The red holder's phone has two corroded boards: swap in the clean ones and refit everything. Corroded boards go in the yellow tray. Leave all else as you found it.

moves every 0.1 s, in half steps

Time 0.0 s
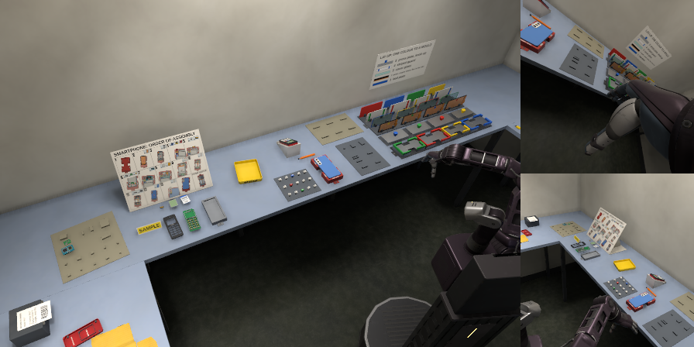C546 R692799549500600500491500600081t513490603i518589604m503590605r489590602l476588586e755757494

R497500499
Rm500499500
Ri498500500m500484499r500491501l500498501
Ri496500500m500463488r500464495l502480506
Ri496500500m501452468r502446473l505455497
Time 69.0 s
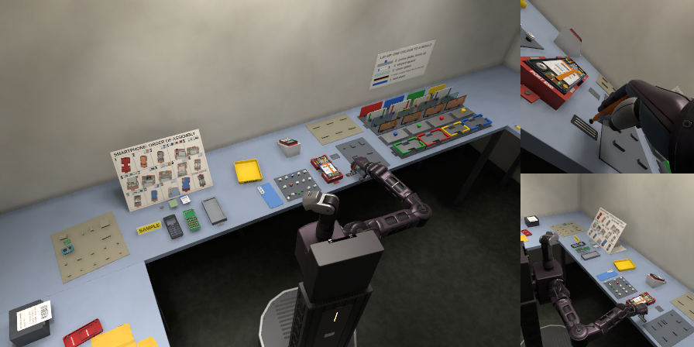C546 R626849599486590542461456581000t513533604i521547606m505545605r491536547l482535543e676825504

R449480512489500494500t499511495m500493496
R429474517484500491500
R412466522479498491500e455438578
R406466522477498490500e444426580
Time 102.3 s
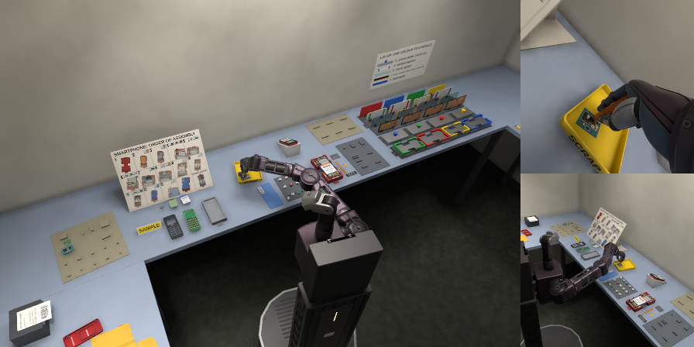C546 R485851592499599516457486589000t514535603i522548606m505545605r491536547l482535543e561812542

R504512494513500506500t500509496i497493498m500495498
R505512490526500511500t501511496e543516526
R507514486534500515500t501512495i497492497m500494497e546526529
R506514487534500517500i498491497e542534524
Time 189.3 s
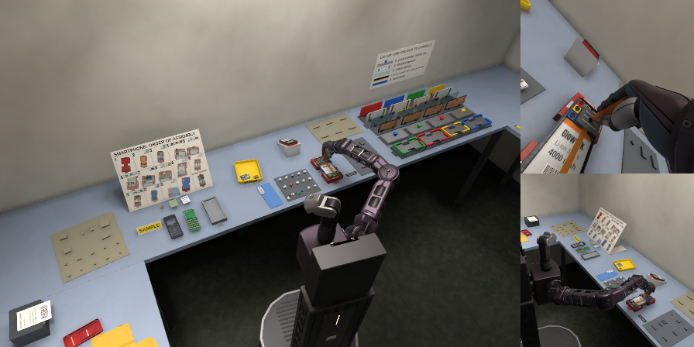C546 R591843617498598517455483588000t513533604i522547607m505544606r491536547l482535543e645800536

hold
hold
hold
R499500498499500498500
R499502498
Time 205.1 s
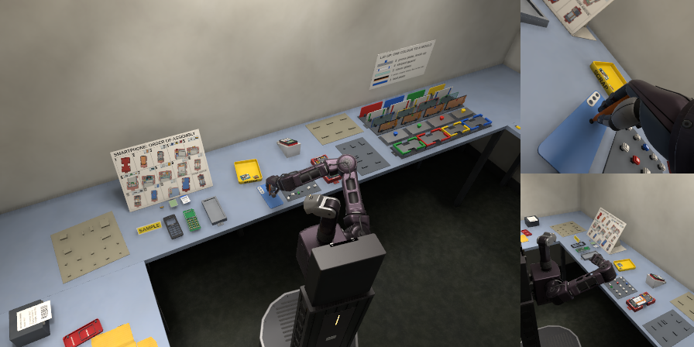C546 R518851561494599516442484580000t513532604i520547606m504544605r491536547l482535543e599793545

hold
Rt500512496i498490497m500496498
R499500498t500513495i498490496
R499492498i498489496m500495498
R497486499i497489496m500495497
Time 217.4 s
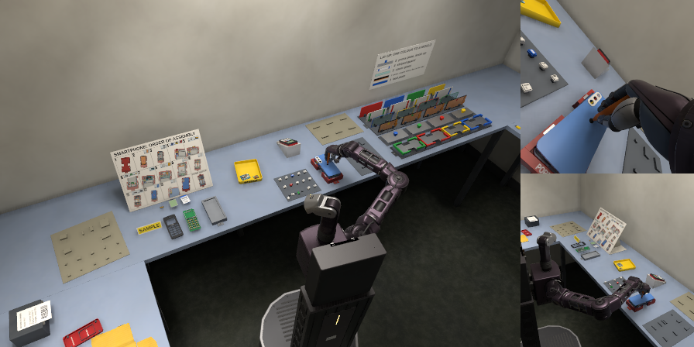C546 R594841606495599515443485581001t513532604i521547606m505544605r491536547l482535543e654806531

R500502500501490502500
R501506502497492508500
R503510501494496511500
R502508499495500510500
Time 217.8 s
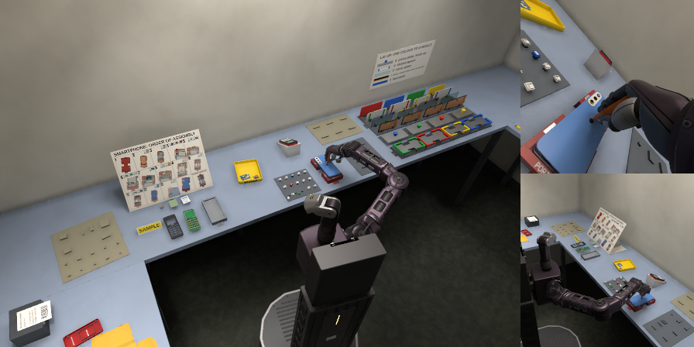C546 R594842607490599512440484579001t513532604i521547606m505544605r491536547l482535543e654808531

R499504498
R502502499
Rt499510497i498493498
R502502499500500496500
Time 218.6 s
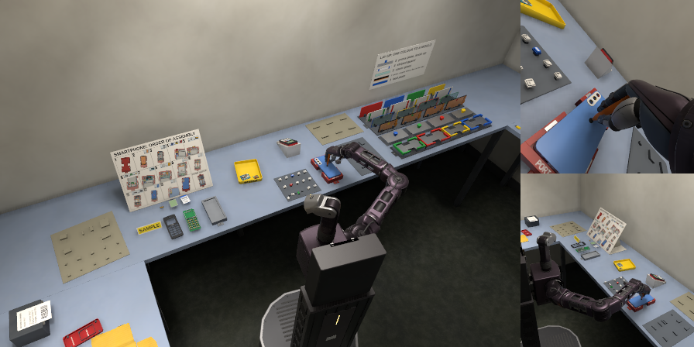C546 R594844607493599514440484578000t513532604i522547606m505544605r491536547l482535543e654808531

R497506497
R497506499t500511496i497492497
R497510499t500513495i497491497m500495498
R497524499
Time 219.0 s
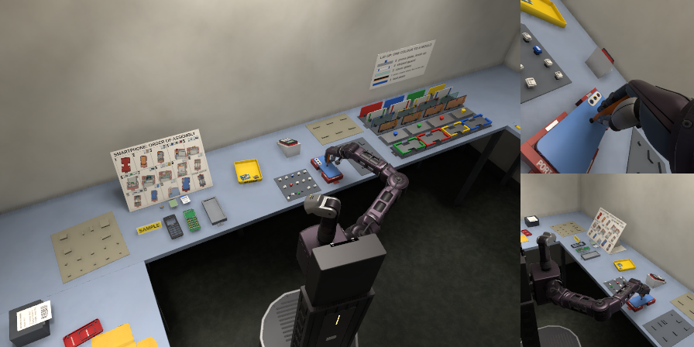C546 R594844606494599515440484578000t513533604i521547606m505544605r491536547l482535543e654808532

R497540499
R500548500
R499550503t501512495i497490496m499494497
R499552503
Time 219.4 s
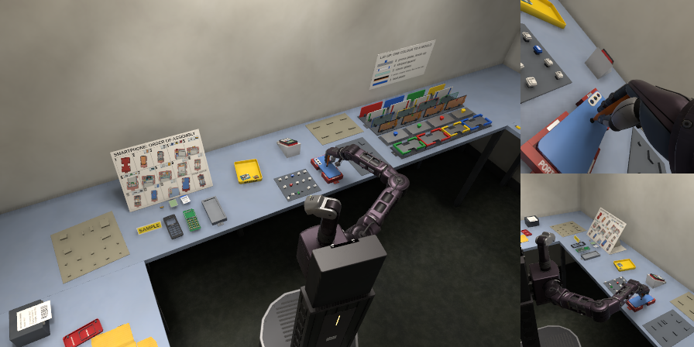C546 R594845606493598518440481578000t513533604i521546606m505544605r491536547l482535543e655809531

R500550504
R501538504
R501524504
R501512504
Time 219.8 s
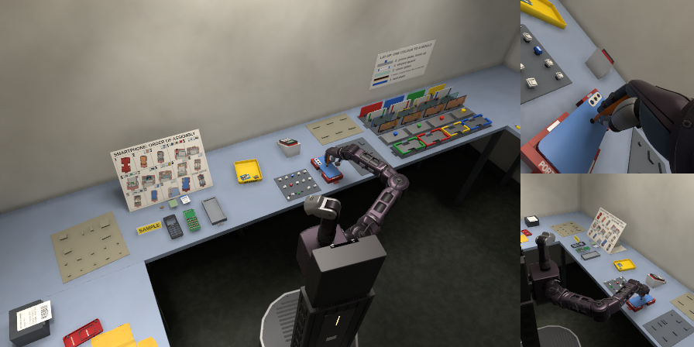C546 R594844606493598517440483578000t512533604i521546606m504544605r491536547l482535543e655809532

R501502502e497490499
R498494501
R498492501
Rt501510497i497492497m500496498
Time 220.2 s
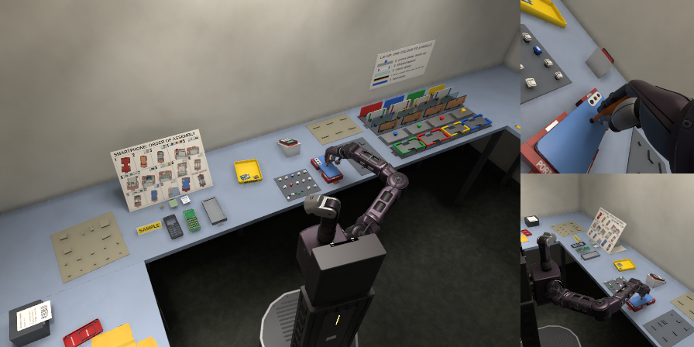C546 R594844606494599514440485578000t513533604i521546606m504544605r491536547l482535543e654807531

Rt501509497
Ri497493497
Rt501509497
Rm500497498
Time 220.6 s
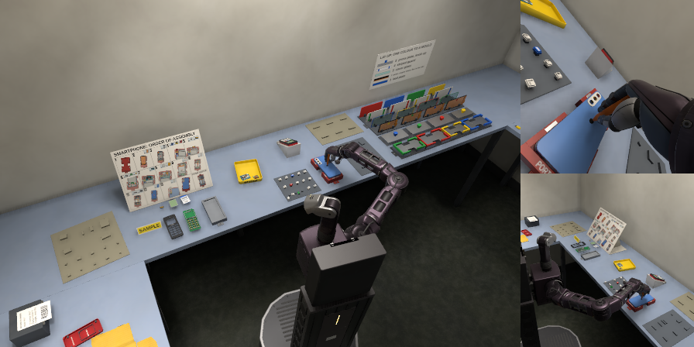C546 R594843606494599514440485578000t513532604i521547606m504544605r491536547l482535543e654807531

R499498498
R499496498
R499494498
R499490498
R497486499
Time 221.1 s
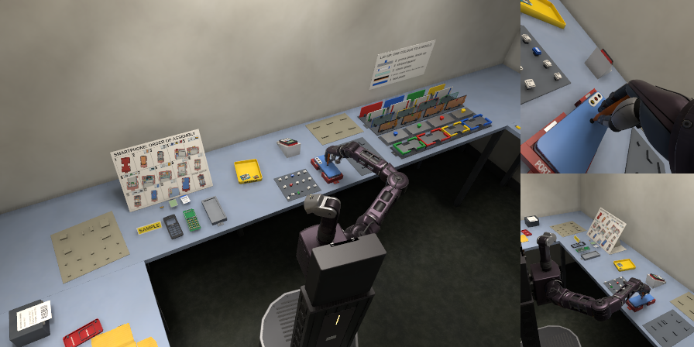C546 R594843607494599514440485579001t513532604i520547606m504544605r491536547l482535543e654807531

R497488499
hold
hold
hold
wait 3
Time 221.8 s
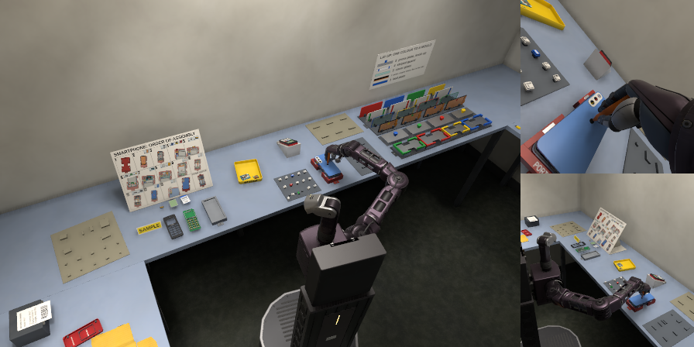C546 R594841607494599514440485578001t513532604i520547606m504544605r491536547l482535543e654806531

R499500496499496498500
R496504495499494498500
R496506495503496492500
R494508496506498487500
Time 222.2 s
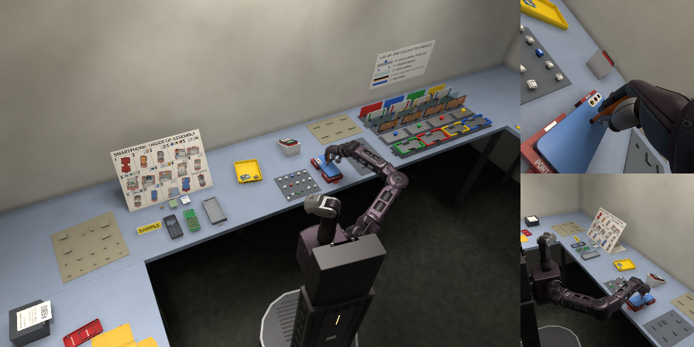C546 R594842606495599515438486577001t513532604i520547606m504544605r491536547l482535543e654807532

R497506497
R497504499502500495500
R497504497t500509497
R494504496
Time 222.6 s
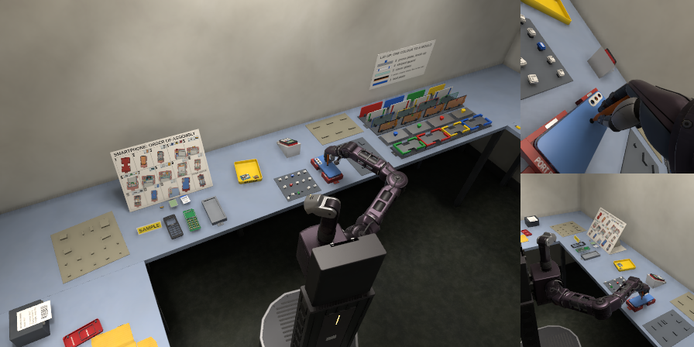C546 R593843606500599517437487576001t513532604i520547606m504544605r491536547l482535543e653806532

R495504498499500503500
R499502498497500508500
R503502501495500510500
R504504500497500508500t500509497i499493498
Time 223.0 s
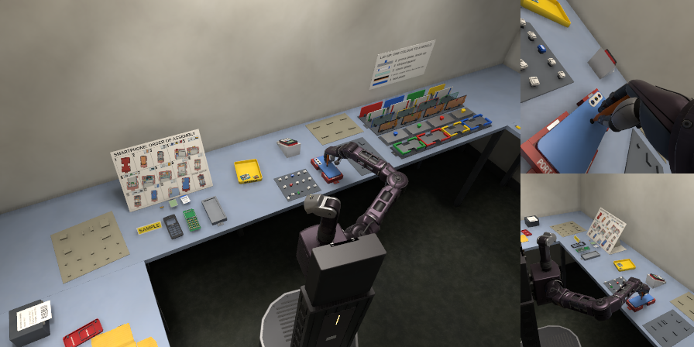C546 R593844606496599515437486577001t512532604i520547606m504544605r491536547l482535543e654807532

R503504501498500505500
R502506499t500510496m500496498
R500508500t500511496i498492497m500495498
R499510498t500513495i497492497m500494497
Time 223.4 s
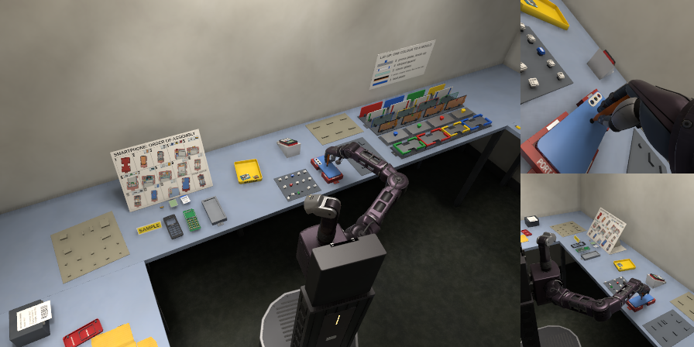C546 R594844606493599514438485577000t512533604i522546606m504544605r491536547l482535543e654808532

R500526500
R500544500
R500554500t502513495i497491496
R501562502
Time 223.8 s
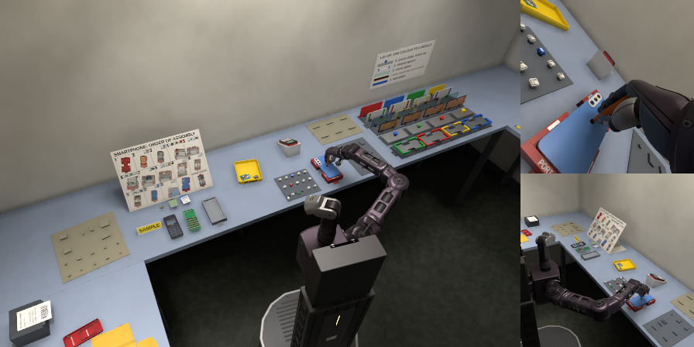C546 R593844606492598517438482576000t512533604i521546606m504544605r491536547l482535543e655809531

R501564504
R501562504
R501548504
R501534504e498498501
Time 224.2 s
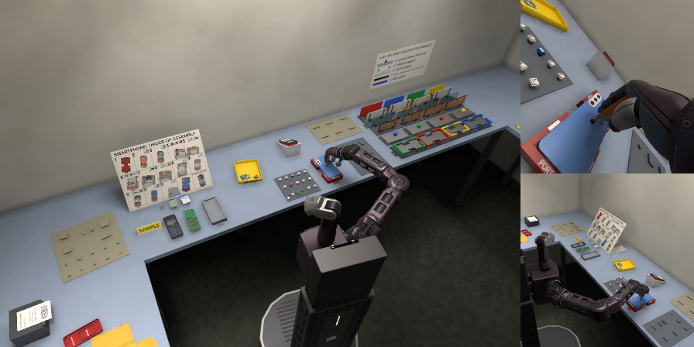C546 R593844606492598518438481576000t512533604i520546606m504544605r491536547l482535543e655809531

R500518504
R501506502
R501500502
R500498500
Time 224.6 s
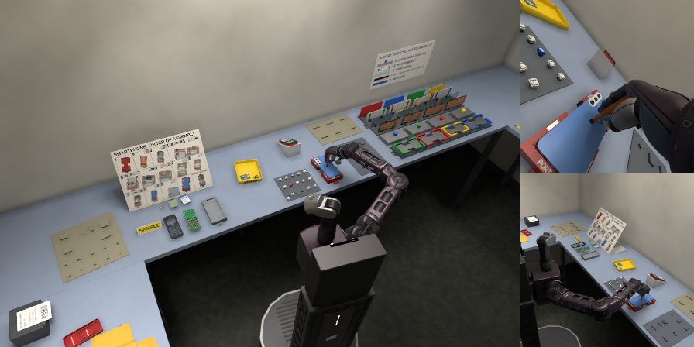C546 R594843606493599514438485577000t513533604i521547606m504544605r491536547l482535543e654808531

hold
Rt501510497i498491497m500495498
Rt501508497i498492497m501496498
hold
hold
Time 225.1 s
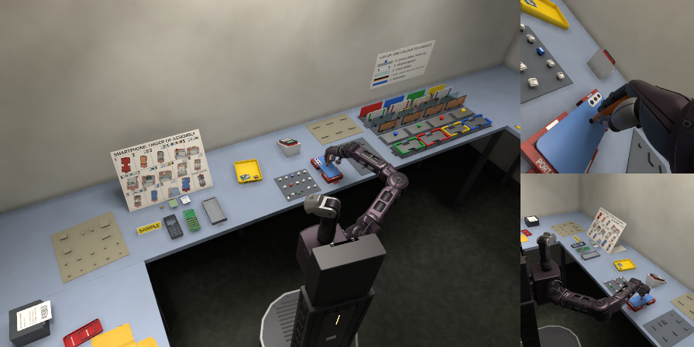C546 R594843606494599514438485577001t513532604i521547606m505544605r491536547l482535543e654807532

R497496499t500509497
R497494499
R499488496
R499486496
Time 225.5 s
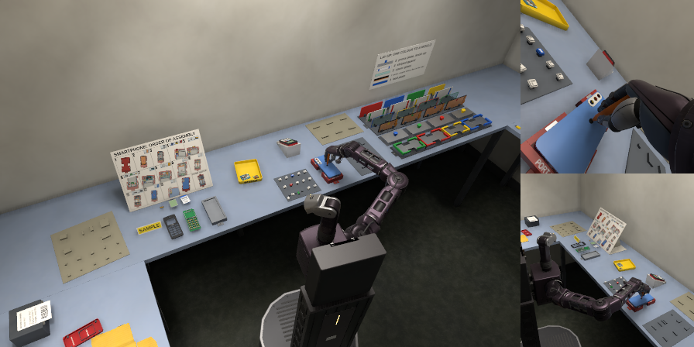C546 R594842606494599514438485577001t513532604i521546606m506544605r491536547l482535543e654807532

R499488498
hold
hold
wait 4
R497502499502500499500
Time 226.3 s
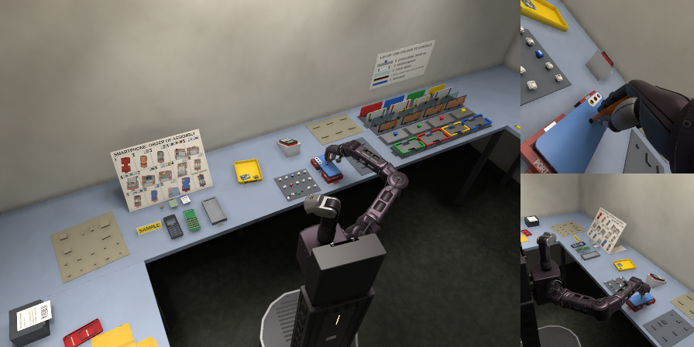C546 R594841606494599514438485577001t513532604i521546606m506544605r491536547l482535543e654807532

R497504499
R500506500500500504500
R502508499495500510500
R502506499495500510500
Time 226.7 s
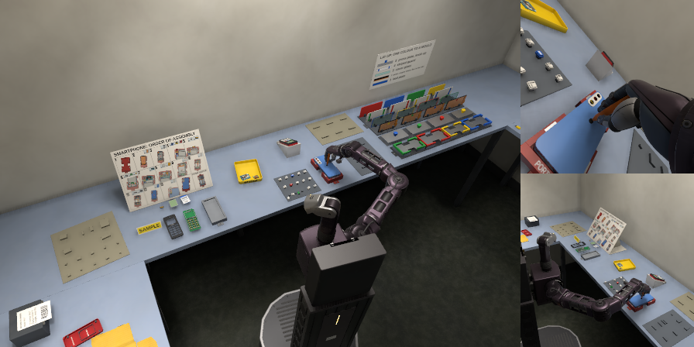C546 R594843607490599513438484577001t513532604i521546606m506544605r491536547l482535543e654808531

R502504499
R502502499
R503502501
R502502499503500497500t500510497i498493498m499496498
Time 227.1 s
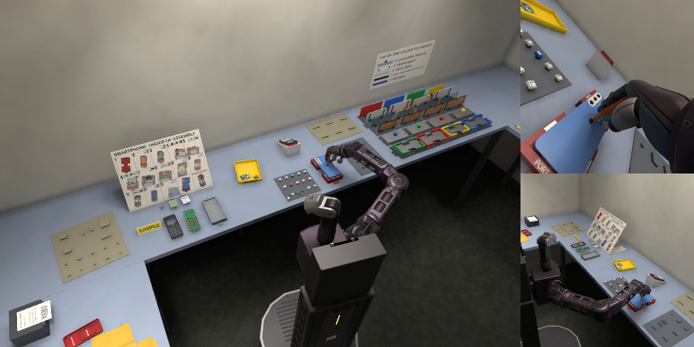C546 R594843607489599512439483577001t513532604i521546606m506544605r491536547l482535543e655809531

R497502499503500492500
R494502496505500490500
R492504497505500491500
R495506498
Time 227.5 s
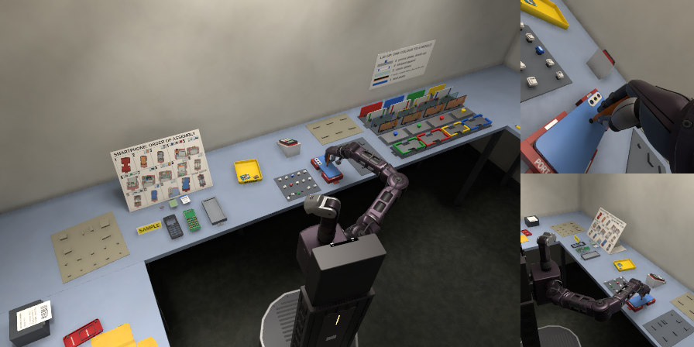C546 R594844606494599516438484576000t513532604i521546606m505544605r491536547l482535543e654808532

R497508499501500497500t501511496i497492497
Rt501512496m500495498
R497510499t501514495i497491497m500495497
R498528501
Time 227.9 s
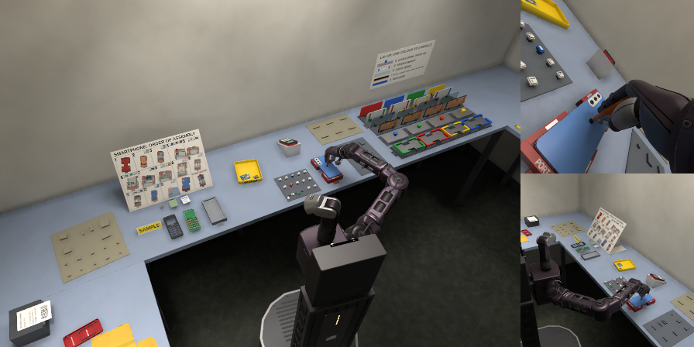C546 R594844606494598516438484576000t513532604i521546606m505544605r491536547l482535543e654808532

R500546500
R500548500t501513495i498491496
hold
R500532504
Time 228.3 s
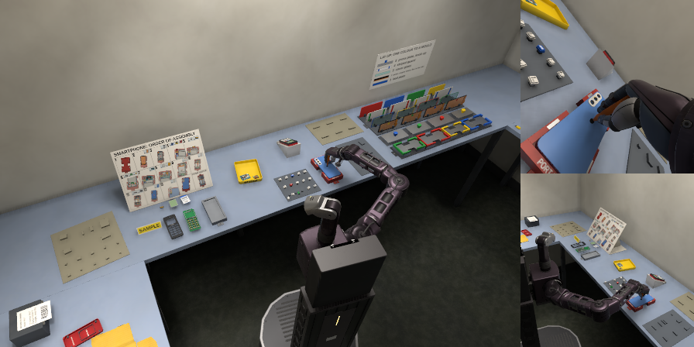C546 R594844606493598518438482576000t513533604i521545606m505544604r491536547l482535543e655809531

R499522503e495496504
R499510503
R499502503
R498496501
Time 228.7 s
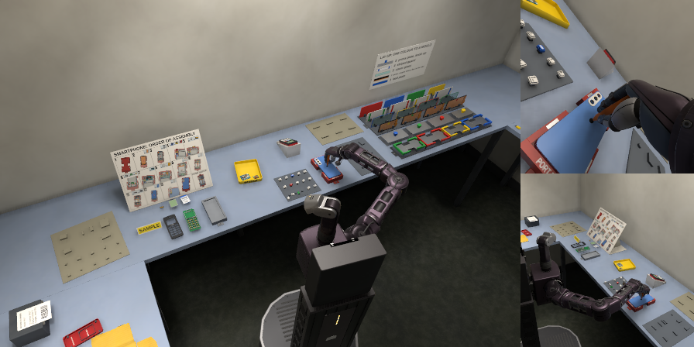C546 R594844606495599516438484576000t513533604i522546606m505544604r491536547l482535543e654808531

R498494501
hold
Rt501511496m500495498
Rt501513496
hold
R497496499t500513495
hold
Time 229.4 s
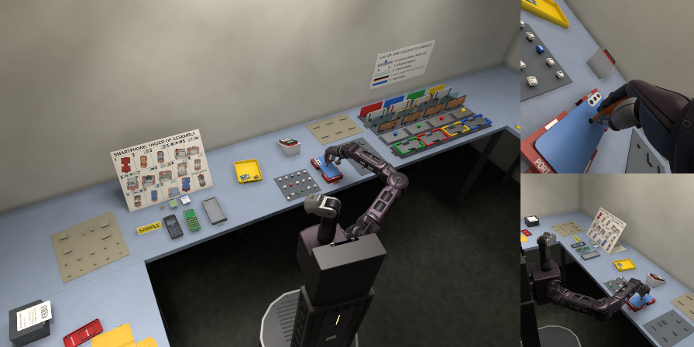C546 R594844607495599515438485577000t513532604i522546606m505544605r491536547l482535543e654807532

R497494499
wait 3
R499492498
R499488498
R499482498
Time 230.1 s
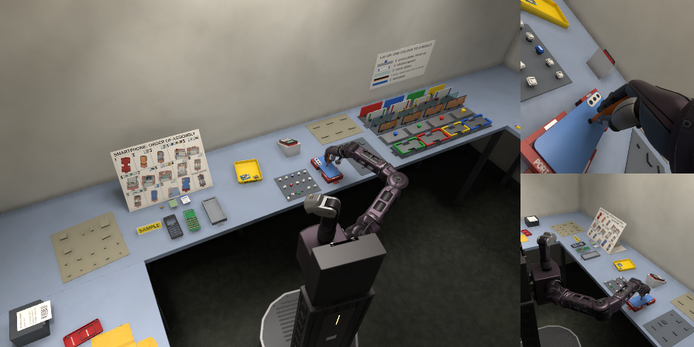C546 R594843607495599515438485577000t513532604i522546606m505544605r491536547l482535543e654807532

R497482497
Rt500511496i497493497
Rt500509497i497494498m500496498
hold
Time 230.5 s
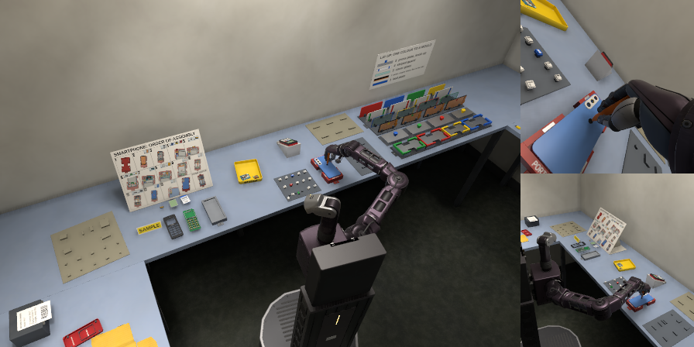C546 R593841607494599516438484577000t513532604i521547606m505544605r491536547l482535543e654806532

hold
hold
hold
R500506496503500501500
R502512495
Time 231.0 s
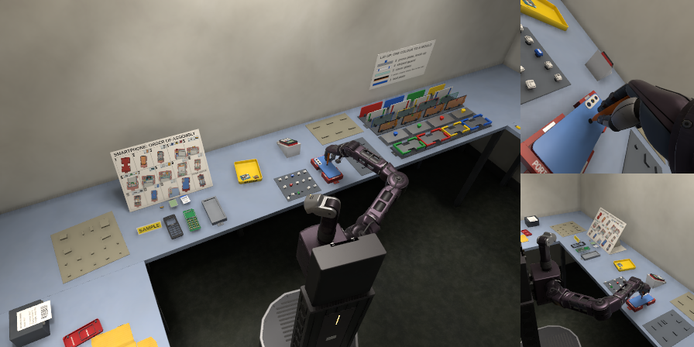C546 R593842606494599516438484576001t513532604i521547606m505544605r491536547l482535543e654807531

R500514496503500501500t500510496i498492497
R499512498m499495497
R499510498
R499508498t500511496
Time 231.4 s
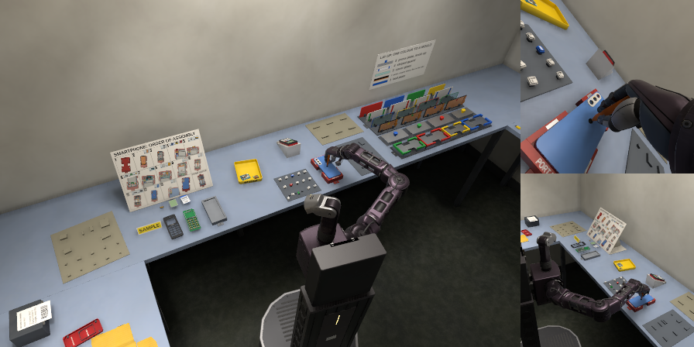C546 R594844606494598517438482576000t513532604i522546606m504543605r491536547l482535543e655808531

Rt500512496i497492497
Rt500513495m500495497
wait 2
R500504500
R500500500
R500498500
R498496501
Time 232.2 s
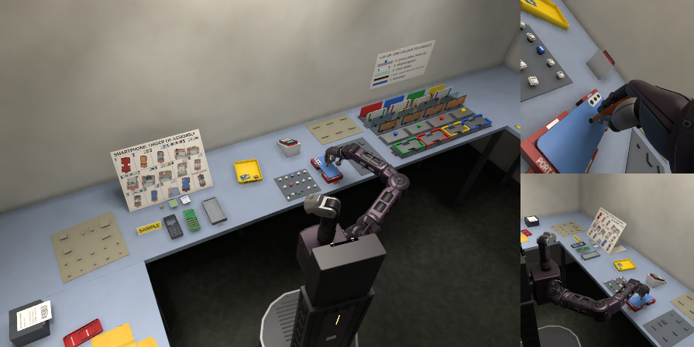C546 R594844606494598517438483576000t513533604i521546606m504543605r491536547l482535543e655808531

hold
Rt500510497
Rt500512496
Ri497491497
Rt500513495
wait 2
R499500498
R501502497t500510497i498493498m500496498
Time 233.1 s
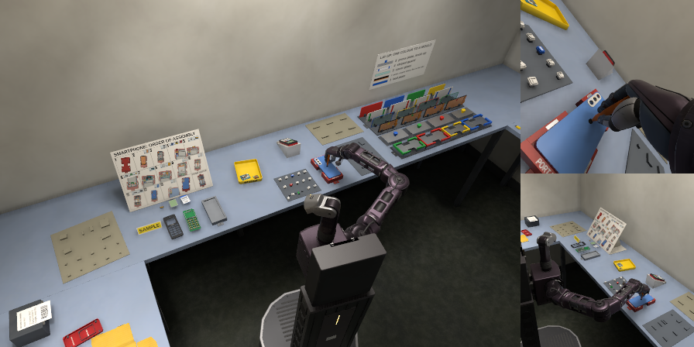C546 R594844606494598517438483576000t513532604i521546606m504543605r491536547l482535543e655808531

Rt500503499i499498499m500499499
Rt500499500i500501500m500501500
Rt500496500i500503500m500503500
Rt500495500i500505500m500505500
